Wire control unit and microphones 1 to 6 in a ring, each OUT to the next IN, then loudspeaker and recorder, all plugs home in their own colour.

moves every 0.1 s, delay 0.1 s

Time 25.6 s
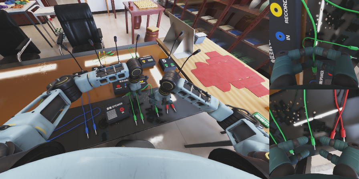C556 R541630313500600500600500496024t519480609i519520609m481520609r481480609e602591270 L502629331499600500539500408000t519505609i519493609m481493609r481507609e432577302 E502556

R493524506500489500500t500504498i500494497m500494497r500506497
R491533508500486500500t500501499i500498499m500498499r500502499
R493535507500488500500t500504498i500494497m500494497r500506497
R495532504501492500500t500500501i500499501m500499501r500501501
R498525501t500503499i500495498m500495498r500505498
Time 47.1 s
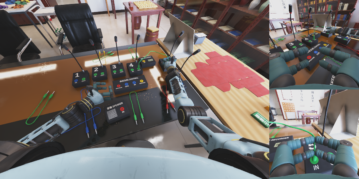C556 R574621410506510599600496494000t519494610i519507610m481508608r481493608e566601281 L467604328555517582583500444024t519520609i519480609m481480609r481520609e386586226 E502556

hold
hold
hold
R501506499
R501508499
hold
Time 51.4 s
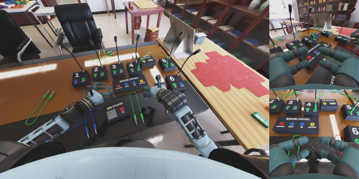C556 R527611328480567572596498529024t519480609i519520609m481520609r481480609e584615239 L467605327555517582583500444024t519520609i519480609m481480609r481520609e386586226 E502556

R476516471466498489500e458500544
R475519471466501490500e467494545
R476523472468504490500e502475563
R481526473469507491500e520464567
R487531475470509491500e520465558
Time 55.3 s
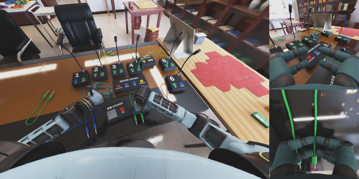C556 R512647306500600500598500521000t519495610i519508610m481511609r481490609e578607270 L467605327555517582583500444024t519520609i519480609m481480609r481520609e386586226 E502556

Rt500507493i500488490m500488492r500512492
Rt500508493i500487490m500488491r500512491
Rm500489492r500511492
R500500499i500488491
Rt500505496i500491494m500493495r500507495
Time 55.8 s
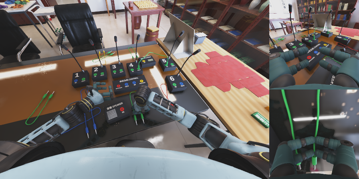C556 R512648306500600500598500521000t519495609i519507609m481508608r481493608e578607270 L467605327555517582583500444024t519520609i519480609m481480609r481520609e386586226 E502556

hold
hold
R501487500500498500500 L506500498497504502500
R503474503500496500500 L512500496494508505500
R509465510501489500500t500504497i500493495m500494496r500506496e508485517 L521500494490514508500
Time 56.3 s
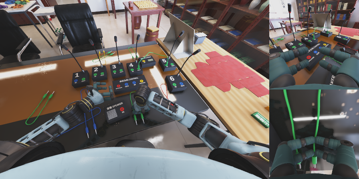C556 R512646306500600500598500522000t519495609i519508609m481508608r481493608e578607270 L468605327556518581582500443024t519520609i519480609m481480609r481520609e386586227 E502556

R516464518500482500500i500494496m500495497r500505497e517474526 L525502492487518511500
R521470524500476500500t500505497i500492495m500493496r500506496e525466529 L525503491486519513500e482449561
R525478527500473500500t500506496i500491494m500492494r500508494e527462528 L523504491485519515500e491463550
R527484529500470500500i500490493m500491493r500509493e528461524 L523504490486519517500
R529487530500468500500t500507495i500489492m500490493e526464518 L527503488485522519500
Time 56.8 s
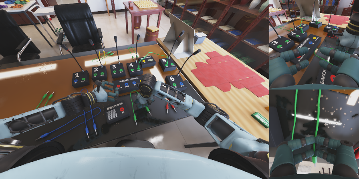C556 R518634313500600500588500547000t519495609i519508609m481508609r481493609e584597278 L478606324568540561567500426024t519520609i519480609m481480609r481520609e378570247 E502556

R531489532500466500500t500508494i500488491m500489492r500511492e522469513 L534504484485523520500
R532490533500465500500 L539504482484524523500
R533491534500464500500 L543504480484519525500
R533491534500464500500 L544504481484513527500
R534491533500464500500 L543504482484503528500
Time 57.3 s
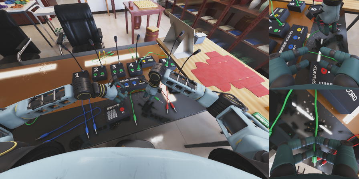C556 R531630326500600500557500582000t519496609i519508609m481508609r481493609e593585283 L491609318565569532544500410024t519520609i519480609m481480609r481520609e385576265 E502556

R534490532500464500500 L540505484485494529500
R534490532501463500500 L537504486485486527500e577506564
R535490532501463500500 L533504488486481525500e576497555
R535491532501463500500 L530504490486478523500
R536491532501463500500 L528505490485477522500
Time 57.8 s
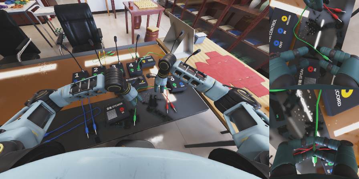C556 R544627339500600500510500600000t519496609i519508609m481508609r481493609e597578285 L505612312532593519555498416024t519520609i519480609m481480609r481520609e412584291 E502556

R535491530500465500500 L527507490485477520500e564487526
R533491528500467500500 L525510489485478517500e553479522
R529492525501471500500 L520515491487481513500e539479516
R524493521501476499500 L514520493489485509500e527485510
R518495516501481499500 L509522495493490506500
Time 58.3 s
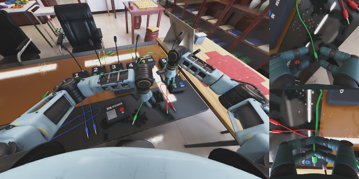C556 R557624351499600500465500594000t519496609i519508609m481508609r481493609e598573286 L514617308504600505577500436024t519520609i519480609m481480609r481520609e436579301 E502556

R512496510501487499500 L504519497496495503500
R507497506501492500500 L501514498
Rt500505496i500491494m500493495r500507495
Rt500504498i500494497m500496497r500504497
hold
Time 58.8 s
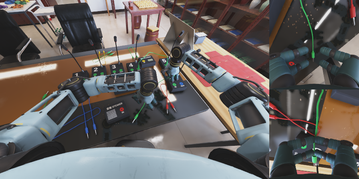C556 R562623355499600501452499587000t519496609i519508609m481508609r481493609e598571287 L516623307499600500581500441024t519520609i519480609m481480609r481520609e441578302 E502556

R499499499500500499500i500494496
Rt500504497m500495496r500505496
Ri500493495
hold
hold
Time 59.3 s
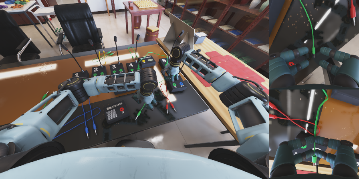C556 R562623355500600501451500587000t519495610i519508610m481508609r481493609e598571287 L516623307500600500581500441024t519520609i519480609m481480609r481520609e441579302 E502556

hold
hold
R498499498
hold
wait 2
L498513500500498500500
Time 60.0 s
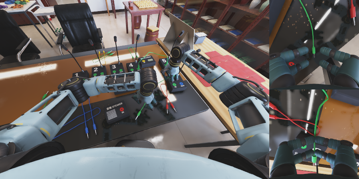C556 R561623355500600501451500587000t519495610i519508610m481508609r481493609e598571287 L516623307500600500581500441024t519520609i519480609m481480609r481520609e441579302 E502556

L498526502500496500500
L497535503500495499500
L497536503500495499500
L498530502501496499500
L498522501501497500500
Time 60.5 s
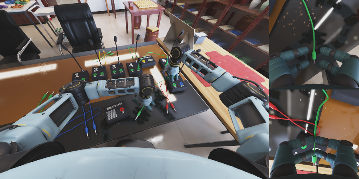C556 R561623355500600500451500587000t519495610i519508610m481508609r481493609e598571287 L516633308500600499584500445024t519520609i519480609m481480609r481520609e440582300 E502556

L499512500501498500500
L499506499
hold
hold
hold
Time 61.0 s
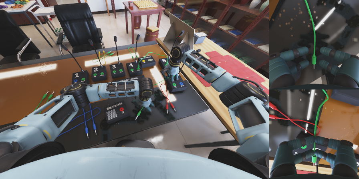C556 R561623355500600500452500587000t519495610i519508610m481508609r481493609e598571287 L515638309500600500585500447024t519520609i519480609m481480609r481520609e439585299 E502556

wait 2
L500506499t500499499i500501499m500501499r500498499
L500513500t500496498i500506497m500505497r500494497
L500519500t500499499i500502499m500502499r500498499
L500521500t500496498i500506497m500506497r500494497
L499519499t500500501i500500501m500500501r500499501e501504498
L499515499t500497499i500505498m500504498r500495498
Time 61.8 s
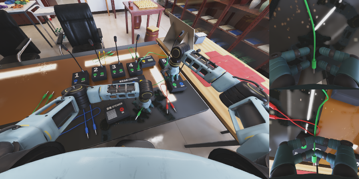C556 R561623355500600500451500587000t519495610i519508610m481508609r481493609e598571287 L516643309500600500585500447018t519518608i519483607m481483607r481517608e440586298 E502556

L499511499t500500501i500500501m500500501r500500501
R499499499 L499508499t500496498i500505498m500505498r500495498
Lt500500501i500500501m500500501r500499501
Li500498502m500499502r500502502
hold
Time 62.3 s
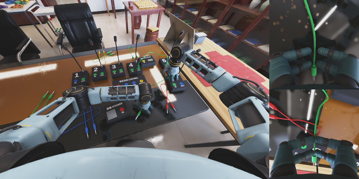C556 R561623355500600500451500587000t519495610i519508610m481508609r481493609e598571287 L516648309500600500585500447011t519515607i519487606m481487606r481512607e440587297 E502556

Lt500496501i500503502m500503502r500497502
hold
Lt500496501m500504501
Lt500495500i500505500m500504500r500495500
Lt500495500i500505500m500505500r500495500
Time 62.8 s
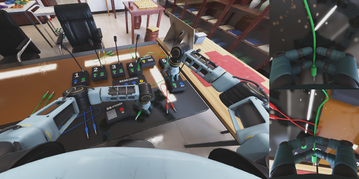C556 R561623355500600501451500587000t519495610i519508610m481508609r481493609e598571287 L516647309500600500585500447006t519511609i519489609m481489609r481510609e440587297 E502556

Lt500495500i500505500
Lt500495500i500505500m500500501r500500501
Lt500495500i500505500m500499500r500501500
Lt500498498i500502498m500502498r500498498
Lt500496496i500507495m500508495r500492495
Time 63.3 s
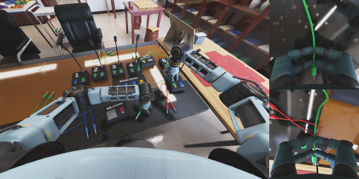C556 R561623355500600501451500587000t519495610i519508610m481508609r481493609e598571287 L516647309500600500585500447000t519507610i519492610m481490610r481509610e440587297 E502556

Lt500493494i500512491m500512492r500488492
Lt500492493i500513490m500513491r500487491
Lr500488491
hold
hold
R493499498500502505500 L500487500501500499500t500493495
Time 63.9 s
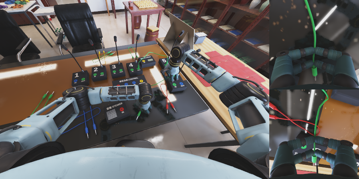C556 R561623355500600501451500587000t519495610i519508610m481508609r481493609e598571287 L516647309500600500585500447000t519506608i519494608m481492609r481507609e440587297 E502556

R487499497500505510500 L502473502502500498500
R479498496500508517500 L507459508508502494500t500494496i500509493m500510493r500490493
R475497495500510521500 L512452513515503491500t500496497i500506496m500507495r500493495
R473495494500513525500 L518452520521505486500t500497498i500505497m500506496r500494496e491482509
R474494494501514527500t500505496i500492494m500493495r500506495 L521456524526506483500
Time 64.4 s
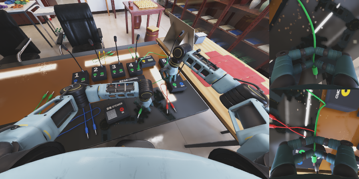C556 R556622354486599501458493591000t519495610i519508610m481508609r481493609e599573285 L518637311505600507584500446000t519506608i519494609m481491609r481507609e439584299 E502556

R478491495501516528500t500506495i500491493m500492494r500507494 L523460526528507481500
R485489497501517528500i500490493m500491494r500509494e517511479 L524464526529508479500t500496497i500506495m500507495r500493495
R493486498501518527500t500507494i500489491m500490493r500510493 L524465526529508478500t500495496i500507494m500508494r500492494
R500485498501519526500t500508493i500488490m500489492r500510492 L524467526529508477500t500494496i500509493m500510493r500490493
R508484499501520525500i500487490m500489491r500511491 L523467525528508477500t500494495m500511492r500489492
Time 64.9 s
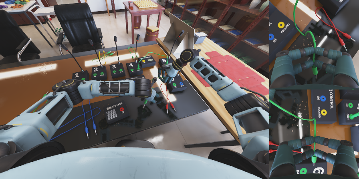C556 R547619353452587509484481597000t519495610i519508610m481508609r481493609e605578278 L528621322532586540579499438000t519506609i519494609m481491609r481507609e434580301 E502556

R515484499500521524500 L522468524528508477500t500493495i500510492m500512491r500488491e485506494
R523484499500522522500 L520470522526508477500i500511491r500488490e486511491
R529484498500523521500 L519473520524508478500e489521485
R536483497500523521500t500507494i500489491m500491493r500509493 L515478517520506481500e493528481
R542484495501524520500t500505496i500492494m500494496r500506496 L511483513516505485500e497529480
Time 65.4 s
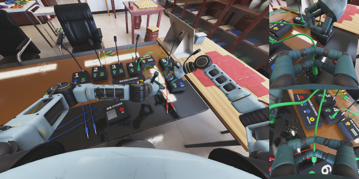C556 R553613353432568528519480596000t519495609i519508610m481507609r481493608e614580265 L538608332559554560572499430000t519506608i519494609m481492609r481507609e428583298 E502556

R548484493501525519500t500503498i500495497m500497498r500503498 L507488509512503489500e499523484
R553484491501525517500 L504493506508502493500e500515489
R557484487501525516500 L502496504
R559485485501524514500t500504497i500494496m500495497r500504497 Lt500495497i500508495m500509494r500491494
R550487485501520511500i500493495m500494496r500505496 L499499500501500499500t500497498i500505497m500506496r500494496
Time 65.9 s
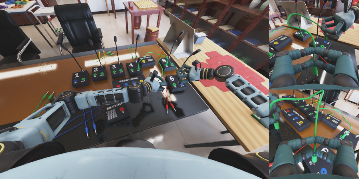C556 R572606351430549552554488583000t519495610i519508610m481508609r481493609e623574247 L541603337569534564568500427000t519506608i519494609m481492609r481507609e427591293 E502556

R539489487501516508500r500506496e512458476
R526492490501511505500t500505496i500492494m500493495r500506495e508465483
R522493491501510504500i500491494r500507495e503488481
R522494490501509504500t500506495i500491493m500492494r500507494e499509478
R530492486501511504500t500504496i500493495m500495496r500505496e495524468
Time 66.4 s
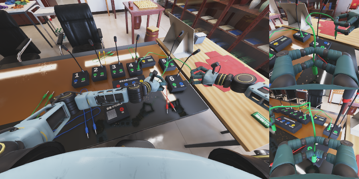C556 R588602347439541568572495569000t519495610i519508610m481508609r481493609e628560236 L541603337569533564568500427000t519506609i519494609m481491609r481507609e427591293 E502556

R541489481501515505500m500494496
R545488479502516505500t500505496i500492494m500493495r500507495
R542489480502515504500t500506495i500491493m500492494r500508494
R533491484501512503500t500507495i500490492m500491493r500509493
R523493489501509502500t500508494i500489491m500490492r500510492
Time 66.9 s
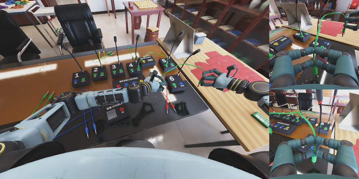C556 R603598341449536578583499555000t519495609i519508609m481508609r481493609e625570222 L541603337569533564568500427000t519506609i519494609m481491609r481507609e427591293 E502556

R513495493i500488490m500489491r500511491
R506497496i500489492m500491493r500509493
Rt500505497i500493495m500495496r500505496
Rt500503498i500495497m500497498r500503498
hold
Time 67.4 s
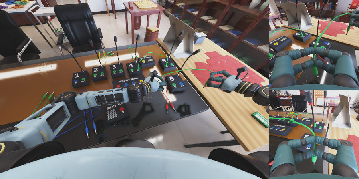C556 R609597338455534582587500548000t519495609i519508609m481508609r481493609e623572217 L541603337569533564568500427000t519506609i519494609m481491609r481507609e427591293 E502556

Rt500504497i500494496m500496497r500504497
Rm500495496
Ri500493496r500505496
hold
B500495501
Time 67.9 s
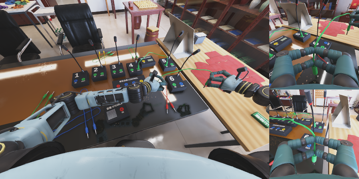C556 R609597338455534582588500548000t519495609i519508609m481508609r481493609e623572217 L541603337569533564568500427000t519506609i519494609m481491609r481507609e427591293 E502556

B501486504
B502474508
R503501499500500501500 L503500499500500500500 B502462512
B502453514
B503447516
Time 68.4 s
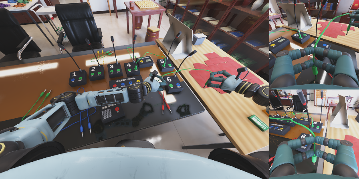C556 R610597338455534582588500548000t519495610i519507610m481508609r481493609e622572216 L542603337569533564568500427000t519506609i519494609m481491609r481507609e426591293 E502556

B504445516
B504444517
R498499500 B503447516
B503452515
B502460512
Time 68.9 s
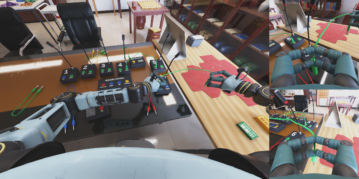C556 R609597338454534582588501548000t519495610i519507610m481508609r481493609e620572216 L541603337569533564568500427000t519506609i519494609m481491609r481507609e425592293 E502556

B502469509
B501481506
hold
hold
hold
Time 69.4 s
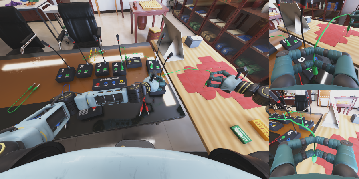C556 R608597338454534582587501548000t519495610i519507610m481508609r481493609e622572217 L540603337569533564568500427000t519506609i519494609m481491609r481507609e426592292 E502556

hold
hold
hold
hold
hold
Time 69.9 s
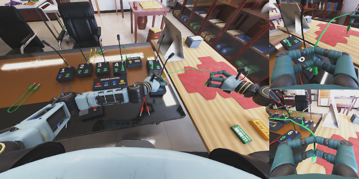C556 R609597338454534582588500548000t519495610i519507610m481508609r481493609e623572217 L541603337569533564568500427000t519506609i519494609m481491609r481507609e427592292 E502556

hold
hold
R500503510504501501500 L500501502502502498500
R499506521508502503500 L499504506504505495500e495509491
R497510537513503505500 L498507510507508492500e492515484
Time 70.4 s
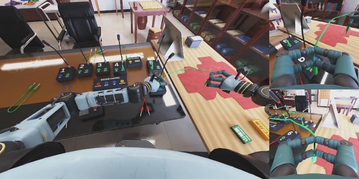C556 R609597340454532583588500548000t519495610i519507610m481508609r481493609e623573218 L542603338570532564567500426000t519506609i519494609m481491609r481507609e427592293 E502556

R492513548515504506500t500505496i500493495m500494496 L497510513509511489500e492518481
R480514557515504506500t500506496i500492494m500493495r500507495 L497511514510512488500t500496497i500506495m500507495r500493495e494520479
R465513561513504505500t500506495i500491493m500492494r500508494 L497511514510512487500i500507494m500508494r500492494e499521478
R450510561509503503500t500507494i500490492m500491493r500509493 L497510512509511488500t500495496i500508494m500509493r500491493e503519481
R440507558506502501500t500508494i500489491m500490492r500510492 L497509510507509490500t500494495i500509492m500510492r500490492e505516485
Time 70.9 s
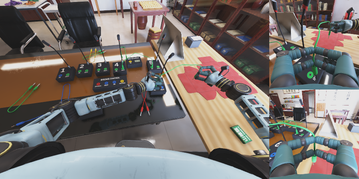C556 R604603360457513589590499544000t519495609i519507609m481508609r481493609e619586233 L542607343582514555556499417000t519506609i519494609m481491609r481507609e424598286 E502556

R435505554503501500500t500508493i500488490m500489491 L497506506505507493500t500493495i500510492m500511491r500489491
R433504552t500508494i500489492m500490493r500509493 L498504504503504495500t500496497i500507495m500508494r500492494
R432504551t500506496i500492494m500493495r500506495 L498501501502502497500t500497498i500505497m500506496r500494496
R432504550t500504498i500495497m500497498r500503498 L499500500
R435505547
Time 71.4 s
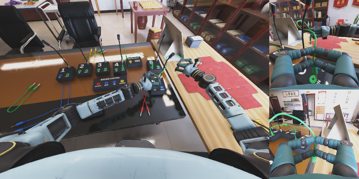C556 R580605382458509590590498543000t519495609i519507609m481508609r481493609e610593254 L541608345587504549550500413000t519506609i519494609m481491609r481507609e426602281 E502556

R440505543 Li500505496
R450505536
R459505528
R471504520
R479503513
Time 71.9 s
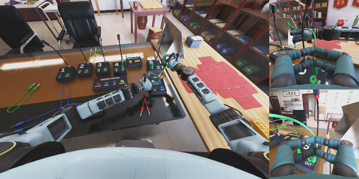C556 R560608398458509590590498543000t519495610i519508610m481508609r481493609e596595272 L542608345587503550550500413000t519506609i519494609m481491609r481507609e427603281 E502556

hold
hold
hold
hold
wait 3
R495501503497500497500
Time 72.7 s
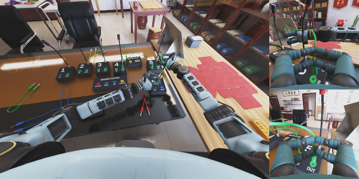C556 R556609401458509590590497543000t519495610i519508610m481508609r481493609e592595275 L542608345587503549549500413000t519506609i519494609m481491609r481507609e426603281 E502556

R493503506494500495500
R494505506494500495500
R497506505
R498506503
R498506502499500499500
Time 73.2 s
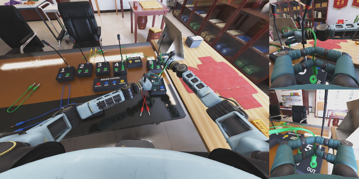C556 R554610403458516590590496543000t519495610i519508610m481508609r481493609e594590279 L542608345587503549550500413000t519506609i519494609m481491609r481507609e427603281 E502556

R498505502
R498505501
R498506500
R499505499
R499504498
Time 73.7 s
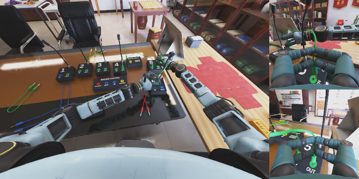C556 R554613404458517589590496543000t519495610i519508610m481508609r481493609e591591280 L542608345587503549549500413000t519506609i519494609m481491609r481507609e427603281 E502556

R500503498
L499500500
hold
hold
hold
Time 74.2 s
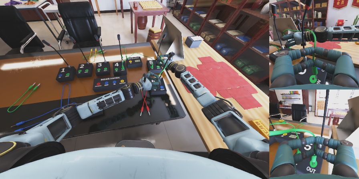C556 R554613404458517589590495543000t519495610i519508610m481509609r481493609e590592280 L542608345587503549549500413000t519506609i519494609m481491609r481507609e427603281 E502556

R504493498
R508486496
R510484496
R508485495500500501500
hold
